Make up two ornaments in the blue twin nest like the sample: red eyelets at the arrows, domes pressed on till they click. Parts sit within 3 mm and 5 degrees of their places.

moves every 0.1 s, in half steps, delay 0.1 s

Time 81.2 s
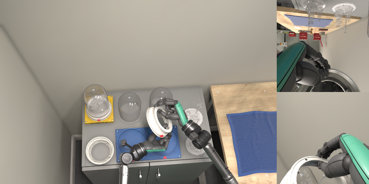C563 R522771368405522521510457590000t516542622i526553625m509556624r490540561l479540555e617806279 L534793356552457574426434515000t515460623i524451625m506449625r490457556l478459551e489807240

Rr500501497l500501498
hold
R502498501
Rr500501499l500501499
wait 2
Rt505532482r499501499 Lt503481492i497509496m499510495
Lt500499500i500501500m500501500
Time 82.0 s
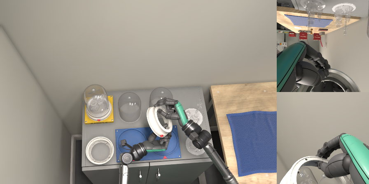C563 R522771369405522521510457590000t516542622i526553625m509556624r490541556l478541551e617806279 L534793356552457574426434515000t515460623i524451625m506449625r490457556l478459551e489807240

Lt500501500i500499500m500499500
Lt500501499i500499499m500499499
Lt500501499i500498499m500498499
Lt500502500i500497500
Lt501508501i501488501m500490500r500502504l500500502
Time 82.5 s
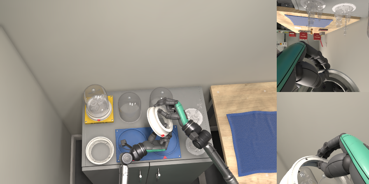C563 R522771369405522521510457590000t516542622i526553625m509556624r490542556l478541551e617806280 L534793356552457574426435515002t514463623i524447625m506445625r490457556l478459551e489807240

Rt505532482i493481490m496482489r500501500 Lt501513501i500484500m500486500r500501503l500501503
Lt501514501i499484500m500485500r500502507l501502506
Lt500508500i499490500r500500504
Lt500504500r500500504l500500503
Lr500500502l500500502
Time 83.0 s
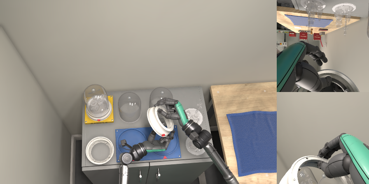C563 R522771369405522521510457590000t515543622i523554625m506556624r490543556l478541551e617806280 L534793356552457574426435515034t515478624i524429625m506428625r490459563l478461557e489807240

Lr500500502
hold
L495506490r500501501l501500501
L483514474
L465526457501502503500r500501501
L451534449504502508500
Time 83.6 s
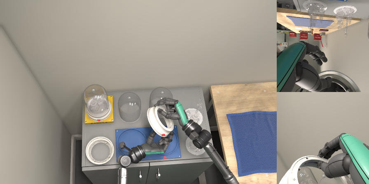C563 R522771369405522521510457590000t515543622i523554625m506556624r490543556l478541551e617806280 L530796351553458574426434515036t515479624i524428625m506428625r490460566l479461559e487807235

L444532457508504515500
L444524478510508526500
R502508501501500496500t507531483i496479489 L447518496512508533500
R504524501502500488500 L450516505512508533500
R504544499505500478500 L452514506512508533500
